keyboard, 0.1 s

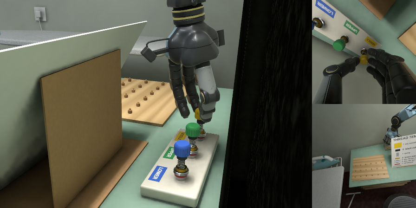R 99 219 596, 20 98 5, -25 0 97, 23, tips 0 -24 176, 30 18 177, 0 22 178, -30 19 177. Camera 1077, 1 34 94, 100 -2 0

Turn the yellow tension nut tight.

> e9 x15
